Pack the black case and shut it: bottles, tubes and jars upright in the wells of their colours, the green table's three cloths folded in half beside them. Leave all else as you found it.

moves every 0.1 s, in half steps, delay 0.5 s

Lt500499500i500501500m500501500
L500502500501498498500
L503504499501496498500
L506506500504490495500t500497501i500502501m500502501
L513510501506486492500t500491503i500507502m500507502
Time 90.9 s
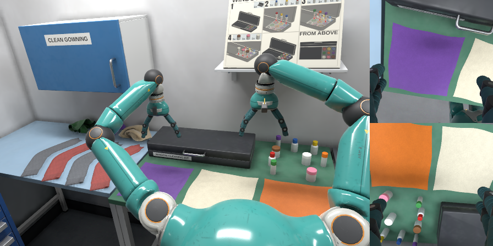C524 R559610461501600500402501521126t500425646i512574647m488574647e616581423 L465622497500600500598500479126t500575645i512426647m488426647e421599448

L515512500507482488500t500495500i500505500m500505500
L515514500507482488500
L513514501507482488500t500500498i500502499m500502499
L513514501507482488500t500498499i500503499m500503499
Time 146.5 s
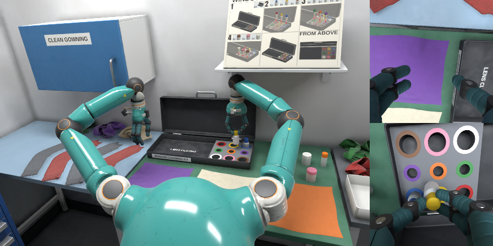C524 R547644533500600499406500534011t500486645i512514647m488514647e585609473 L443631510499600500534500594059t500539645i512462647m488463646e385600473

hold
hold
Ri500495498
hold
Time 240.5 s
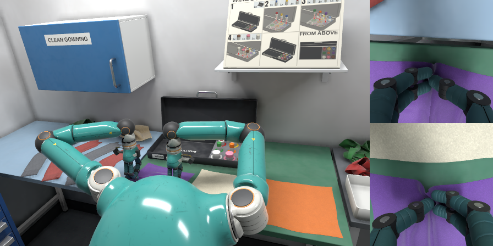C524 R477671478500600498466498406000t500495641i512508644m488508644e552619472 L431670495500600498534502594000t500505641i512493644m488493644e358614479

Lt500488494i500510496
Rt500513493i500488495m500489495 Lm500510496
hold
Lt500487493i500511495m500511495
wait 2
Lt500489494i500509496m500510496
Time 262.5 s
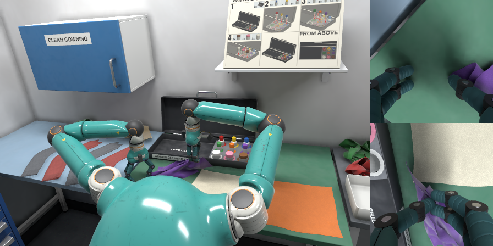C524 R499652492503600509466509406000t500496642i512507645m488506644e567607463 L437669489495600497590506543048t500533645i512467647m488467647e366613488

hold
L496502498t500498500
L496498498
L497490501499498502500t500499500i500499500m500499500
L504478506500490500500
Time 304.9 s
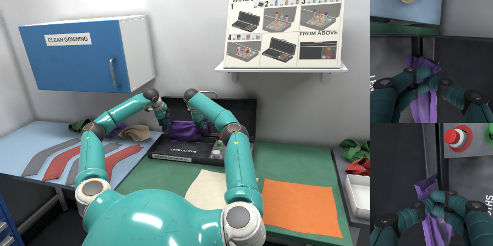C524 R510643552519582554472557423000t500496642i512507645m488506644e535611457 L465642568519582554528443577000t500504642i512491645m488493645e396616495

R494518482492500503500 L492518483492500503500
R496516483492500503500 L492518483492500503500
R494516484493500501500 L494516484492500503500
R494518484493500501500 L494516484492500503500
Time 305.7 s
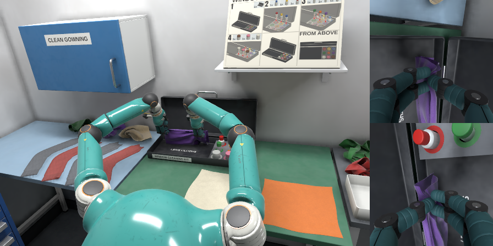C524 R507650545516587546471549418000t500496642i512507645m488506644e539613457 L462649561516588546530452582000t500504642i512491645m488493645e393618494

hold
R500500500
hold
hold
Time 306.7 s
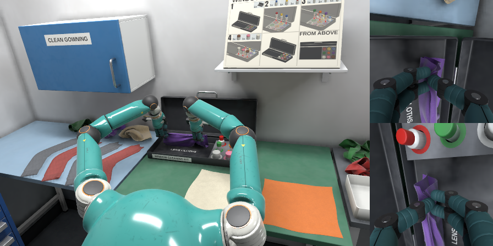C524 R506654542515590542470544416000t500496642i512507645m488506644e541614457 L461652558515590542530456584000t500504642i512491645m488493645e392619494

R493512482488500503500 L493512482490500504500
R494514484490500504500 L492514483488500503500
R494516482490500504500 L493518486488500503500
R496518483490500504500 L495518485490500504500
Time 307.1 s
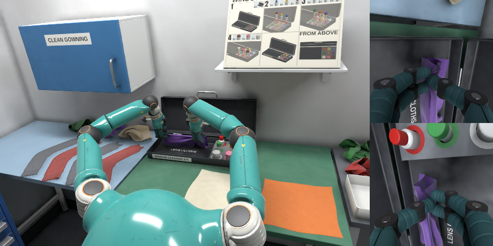C524 R505655539513592538469540414000t500496642i512507645m488506644e541614457 L461653556513592537531460586000t500504642i512491645m488493645e392619494

R497520486490500504500 L495518485490500504500
R497520488490500502500 L495520487490500504500
R496520490490500502500 L493522491492500503500
R497522492492502503500e497506503 L495524491492500503500
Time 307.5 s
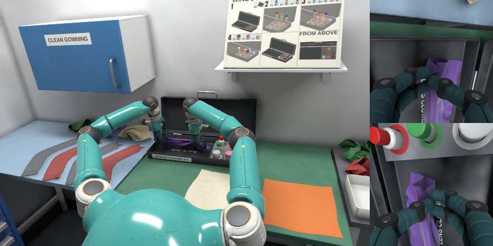C524 R503658534510595529468530410000t500496642i512507645m488506644e541616457 L459657551511595528532470590000t500504642i512491645m488493645e392619494

R499524493494502504500e504508502 L497522492492500503500
R500518494495500502500e501506503 L498518495495500502500
R500514496496500500500 L498514495497500501500
R499510497497500501500 L497512497497500501500
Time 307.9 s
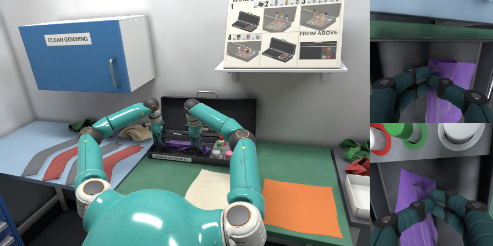C524 R502663531508597521468523408000t500496642i512507645m488506644e540618458 L458662548508597522533477592000t500504642i512491645m488493645e392621495

R501508498 L498508499
hold
R501502498498500499500
hold
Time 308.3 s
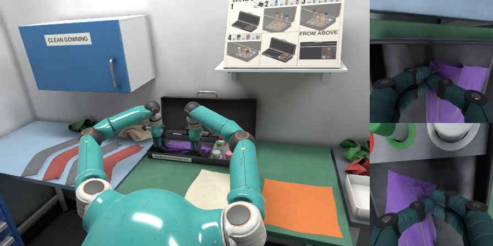C524 R502667530506598517467518407000t500496642i512507645m488506644e540620458 L457666546506598517533481592000t500504642i512491645m488493645e393622495

hold
Ri500488495m500490496
Rt500508496i500492497m500494498 Lt500492496i500510496m500508496
Rt500497501i500501500m500502501 Lt500503501i500501500m500499500
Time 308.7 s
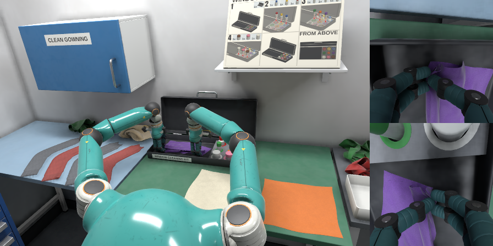C524 R502668530506598516467517407000t500496642i512507645m488506644e541620458 L457667546506598517533482593000t500504642i512491645m488493645e393622495

Rt500489503i500507501m500509502 Lt500511503i500495501m500493501
Rt500488503i500509501m500510502 Lt500513503i500493501m500492501
hold
Ri500503501m500503501 Lt500504501i500497501
Lm500499500
Rt500498500i500502500m500502500 Lt500502500i500498500m500498500
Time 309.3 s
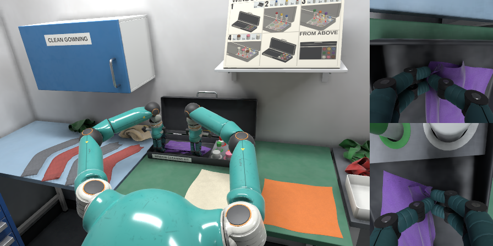C524 R502668530506599516467517407000t500493643i512508645m488508645e540620459 L457667546506598517533482593000t500507643i512491645m488491646e393622495

Ri500502500
Rt500498500i500503500m500502500 Lt500503500i500498500m500497500
R500498500t500498500m500502500 L500498500m500498500
R500494500t500498500i500502500m500502500 L500496500t500502500i500498500m500498500
R500488500 L500490500
R500484500t500498500i500502500m500502500 L500482500t500502500i500497500m500498500
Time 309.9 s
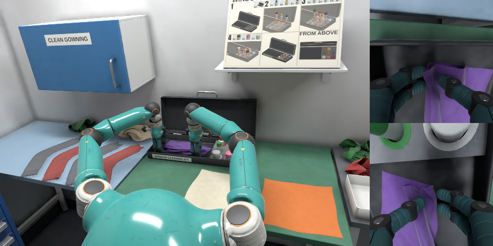C524 R502668530506599516467517407016t500483645i512516646m488516647e541620458 L457667546506598517533482593016t500517645i512484647m488484646e392622495

R499476502503500499500 L500476500i500498500
R501470503504500500500t500498500i500502500m500502500 L499472502503500499500t500502500i500498500m500498500
R501466503504500500500 L500466504505500498500
R502466505503500497500t500498500i500502500m500502500 L502464505t500502500i500498500m500498500
R502468505503500497500 L502468505504500500500
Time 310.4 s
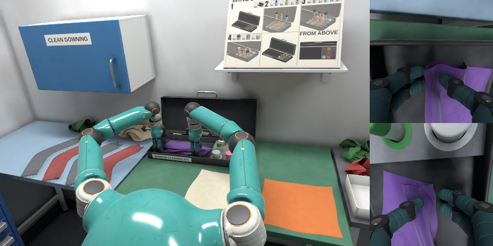C524 R502667530506599516467517407021t500481645i512519647m488518647e540620458 L457666546506598517533482593021t500520645i512482646m488481646e393622495

R501474503504500500500 L503474503504500500500
R502484501 L501484503
hold
hold
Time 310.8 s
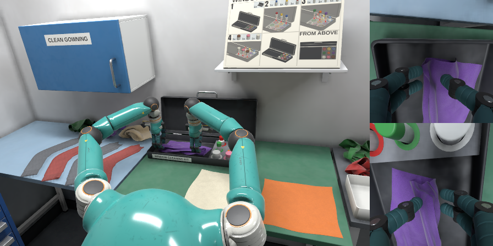C524 R502660530506598519467520408025t500479645i512520647m488520647e540617458 L457659547507598519533480592025t500522645i512480647m488480646e393620495

hold
R501502503501500498500t500502500i500498500m500498500 L502502501501500498500t500499500i500501500m500501500
R501502507t500505499i500496499m500496499 L503502503503500499500t500495499i500504499m500504499
R502504512503500499500t500505500i500495500m500495500 L503504508504500500500t500495500i500505500m500505500
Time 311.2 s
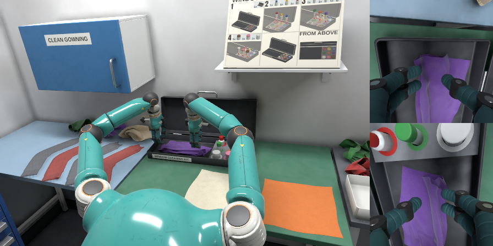C524 R502655531507597521467522408027t500477645i512522647m488522647e539614457 L458654547507598521533478592028t500523645i512478647m488478646e394618494

R505504515t500501500i500499500m500498500 L507506509505500498500t500496500
R506506516503500499500t500504499i500497499m500496499 L509508510505500498500t500496501i500504501m500504501
R506506518503500499500t500504500i500495500m500495500 L508506512505500498500t500496500i500505500m500504500
R506506518504500500500i500496500 L508506512505500498500t500495500i500505500m500505500
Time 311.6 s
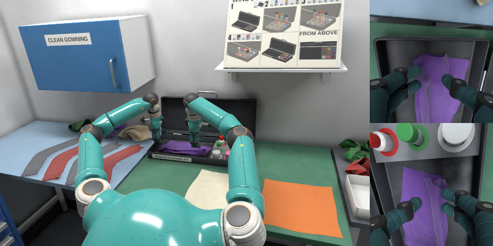C524 R503655531508597521467523408026t500478645i512521647m488521647e539614457 L458654548508597521533477592027t500523645i512478647m488478646e394618494

R506504516504500500500t500503501i500496501m500496501 L508508512505500498500t500495500i500506500m500505500
R506504516503500497500t500504500i500496500m500495500 L510508513505500498500t500495500i500505500m500505500
R504506517503500497500t500504500i500495500m500495500 L508506512505500498500t500495500i500505500m500505500
R506508518t500505500i500495500m500494500 L508508512505500498500t500495500i500506500m500505500
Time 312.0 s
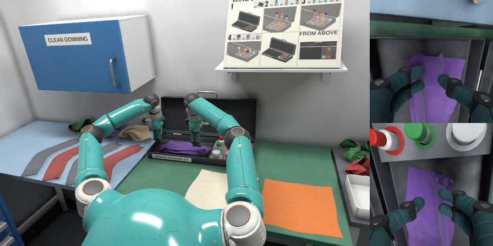C524 R504656535508597523468525409017t500483645i512517646m488517646e537615458 L459655550509596525533473591016t500517646i512483647m488483647e394618495

R507510518504500500500t500504500i500495500m500495500 L510510513508500497500t500495500i500506500m500505500
R504516517505500498500t500504500i500495500m500495500 L510514513508500497500t500499499i500502499m500501499
R504520517t500501500i500499500m500499500 L507518509508500497500t500495498i500504498m500504498
R503522514503500499500t500504499i500497499m500496499 L505522509508500497500t500492497i500506498m500506498
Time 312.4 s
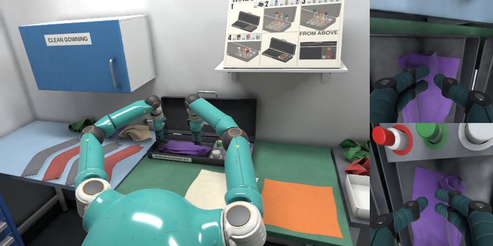C524 R505657538509596526468527409007t500487645i512512647m488511647e534616458 L461657553510595529532470590004t500511645i512490647m488489647e395619495

R502522512504500500500t500507497i500495497m500494497 L505522509505500498500t500492497i500506498m500507498
R503522508t500508496i500494497m500493497 L505524504505500498500t500496498i500504498m500504499e496506500
R502524505503500499500t500507497i500495498 L502524501t500499500i500501500m500501500e494504500
R499522502t500501500i500500501m500499500 L498518499e496506500
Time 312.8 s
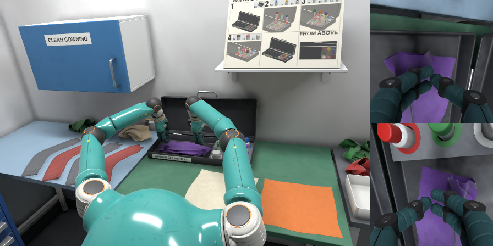C524 R506660542510595528468530410000t500492645i512507647m488505647e532618459 L463659556512593534532464588000t500507645i512495646m488494646e395621495

R500516500 L499514497i500502500e497506501
R500510500 L499510497t500495498i500505498m500504499e494500498
R500504500i500498499m500498499 L500506500t500492496i500507496m500506497e496500498
R500504500 Li500507497
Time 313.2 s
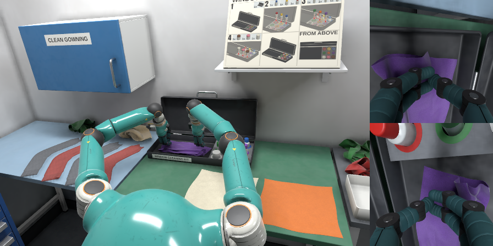C524 R507666545511595531468533411000t500495644i512504645m488503646e532621460 L464665557513591538531460586000t500505645i512496646m488496646e394623495

Rt500503499m500497499
Rt500506497i500495498m500494497 Lm500505498
Rt500507497
Ri500495498 Lt500493497
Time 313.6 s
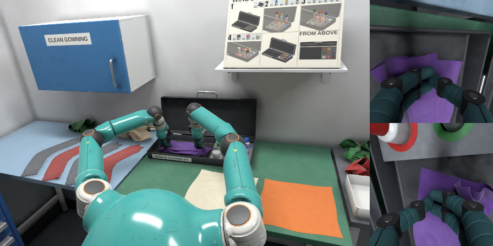C524 R506668545511594531468533411000t500495645i512505646m488504646e533623460 L464667557514591538531459586000t500504645i512497646m488496646e393624495

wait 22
R500502500 L500504500
R500506500 L501506498
hold
L500502500
R501500503 L502502505
R502500505503500499500 L505502509
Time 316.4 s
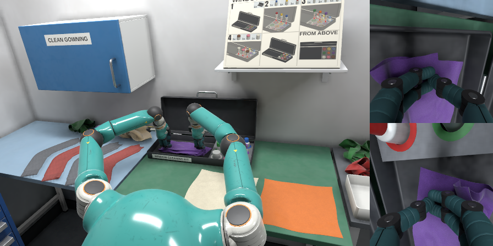C524 R507668545511594531468533411000t500496644i512503646m488503646e533623460 L464667557513591538531459586000t500504645i512497646m488497646e393624495

R502500505 L506502511
R504502506503500499500e503494497 L506502511
R504500506505500498500 L507502509
R504498506 L507500509
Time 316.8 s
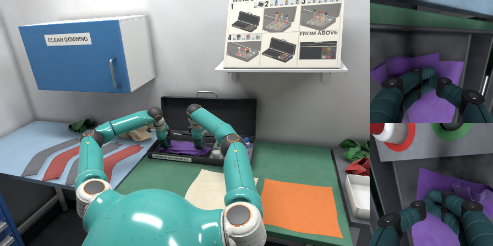C524 R507669545511594531468533411000t500496644i512503646m488503646e533623460 L464668557513591538531459586000t500504645i512497646m488497646e393624495

R504500506503500499500 L506500511
R501500507503500499500 L506502511
R502500505503500499500 L506502511
R502500505504500500500t500503498i500498499m500497499 L507502509
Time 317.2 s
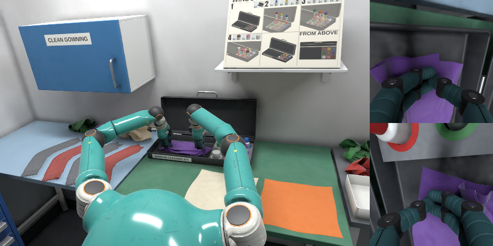C524 R507669546511594533469535412000t500496644i512503646m488503646e533623460 L465668559513591538531460586000t500504645i512498646m488497646e395625496

Rt500501500i500499500m500499500
L501502503
Ri500499500
hold
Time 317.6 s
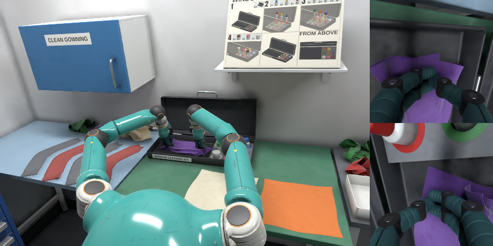C524 R508669547513593535469537413000t500496644i512503646m488503646e534623460 L466668561513591538531460586000t500504645i512498646m488497646e397625497

hold
hold
hold
hold
hold
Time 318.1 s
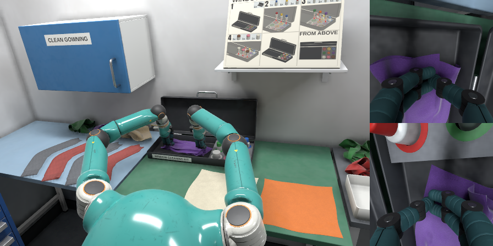C524 R508669548513592537469539413000t500495645i512504646m488504647e535623460 L467668562513591538531460586000t500504645i512498646m488497646e399625497

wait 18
R498498499 L500498500t500496498i500503499m500503499
R499494497 L500492500497500501500t500495497i500504498m500504498
R499492493498500499500 L500484500495500502500t500498499i500501499m500501499
R498496488496500500500 L499480497492500503500t500502500i500498500m500498500
R498502488 L494482489487502505500t500510501i500490500m500491501
R499506491 L488488482484502506500t500506501i500495500m500495501
R500508494 L489490480484502506500t500510500i500490500m500491500
R499508497m500497499 L490492478482502507500t500504500i500496500m500496500
R500506500t500505498i500496498m500495498 L488492477482502507500t500507500i500493500m500493500
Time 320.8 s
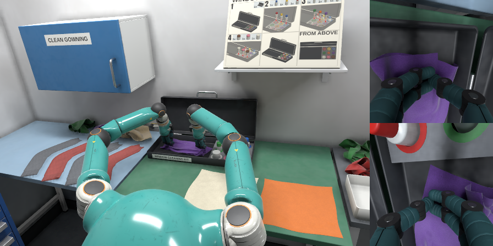C524 R508668547513592536469538413000t500495645i512504646m488504647e535622460 L467666562512593536531462587000t500504645i512497646m488496646e400624497

Rt500508496i500494497m500493497 L487494479482504507500t500504500
R502502505503500499500 L489496480479504508500t500505500i500494500m500494500
R503502512505500498500i500495498 L490500478479504508500
R505502513507500499500 L490504478478504510500t500503500i500496500m500496500
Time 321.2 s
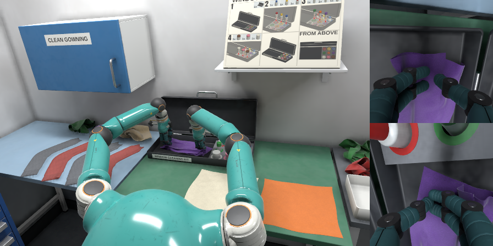C524 R508669545513593535469537413000t500495645i512504646m488503647e537622459 L465663557508597522535477591010t500514645i512487646m488487646e403622497

R503502512507500499500 L489508480478504510500t500502500
R505502513505500498500 L495516487484502506500
R505502513506500496500 L496524494
R503502512508500497500 L498524499497500501500
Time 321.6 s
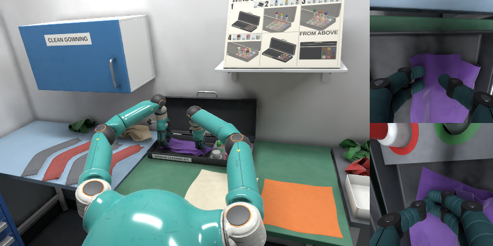C524 R508669546513592536469539413000t500496644i512503646m488502646e537622459 L462662553503600509538491592020t500519645i512482646m488482647e406621498

R503500512507500499500 L500518500
L502512501
R501502503 L499508502
hold
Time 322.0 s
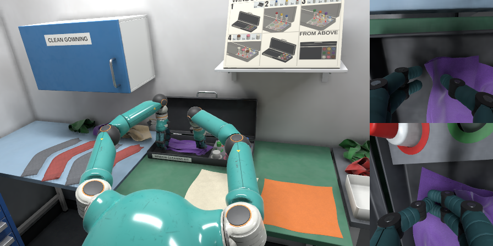C524 R509669549514590541470543415000t500496644i512503646m488502646e537623460 L461665548498600495540505592025t500521645i512479646m488479647e411622498

hold
Lt500502501
hold
hold
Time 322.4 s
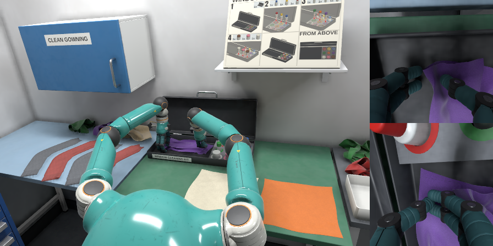C524 R510669551515588544470547417000t500496644i512503646m488502646e537623460 L460668548498600495540505591024t500521645i512479646m488479647e410623499

hold
Lt500503501
hold
Lt500502501m500501500
L498506499t500499500i500501500m500502500
Lt500495499i500504499m500505499
L499506497t500499500i500501500m500501500
L499504497t500494498i500505498m500506498
L499504497t500487495i500511496m500511496
L499504497t500481492i500515495m500515494
L499502497i500512496m500512496
L499500497t500491497i500509498m500508498
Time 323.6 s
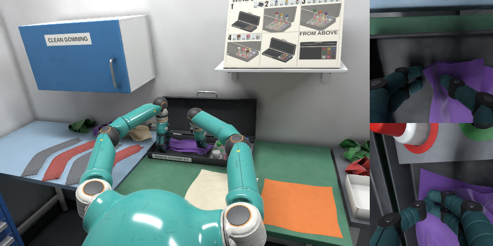C524 R510669551515588544470547417000t500496644i512503646m488502646e537623460 L460668548498600495540505591022t500520645i512480646m488481646e410624499

L499500497t500492497m500508498
Li500508498
L498500499t500490496i500509497m500509497
L499500497i500510496m500510496
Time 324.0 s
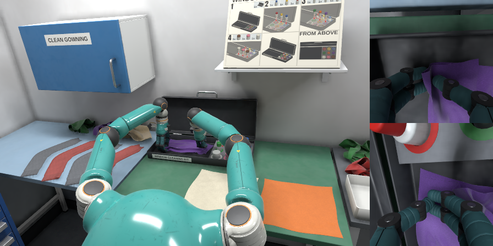C524 R510669551515588544470547417000t500496644i512503646m488502646e537623460 L460668548498600495540506592000t500507640i512490643m488491643e409624499

L499500497t500489495
Li500511496
Lt500489495m500511496
hold
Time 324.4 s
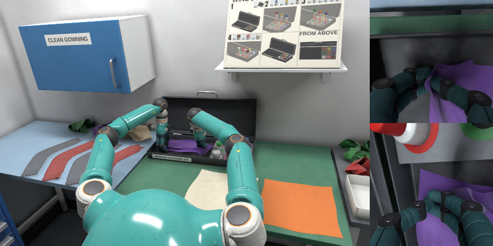C524 R510669551515588544470547417000t500496644i512503646m488502646e537623460 L460668547498600495540505591000t500506641i512492644m488493644e408624498

Lt500488494i500511495
Lt500487494i500512495m500512495
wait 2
Lt500487493i500513494
Lm500513494
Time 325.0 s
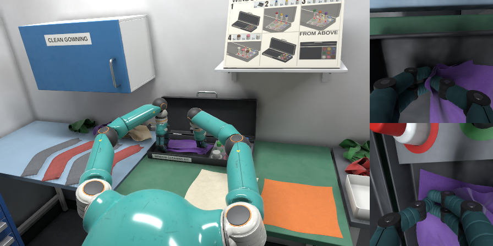C524 R510669551515588544470547417000t500496644i512503646m488502646e537623460 L460668547498600495540506591000t500505642i512492645m488493645e408624498

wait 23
L500498500503500499500
L502492501
L502484501506498496500
L504478502510498496500
L505474504512498497500
L507474505513498495500
L506476507513498495500
L507478509513496495500
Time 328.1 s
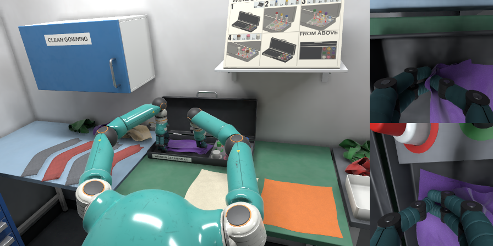C524 R510669551515588544470547417000t500496644i512503646m488502646e537623460 L460667547499600497540504592000t500505642i512492645m488493645e407623498

L508480512516496494500
L507482514516498494500
L507486518513498495500
L506490522510498496500
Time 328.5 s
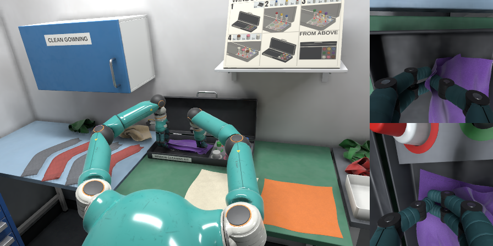C524 R510669551515588544470547417000t500496644i512503646m488502646e537623460 L461662548502600506538493592000t500505642i512492645m488493645e404621497

L506494522509498495500
L505496524508498497500
L504498526508498497500
L505500524508498497500
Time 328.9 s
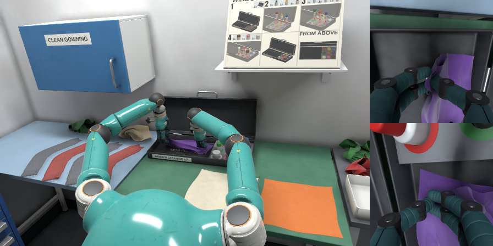C524 R510669551515588544470547417000t500496644i512503646m488502646e537623460 L463657551506598518535481592000t500505642i512492645m488493645e402619497

L505500519505500498500
L504500517505500498500
L502498512
L500500506
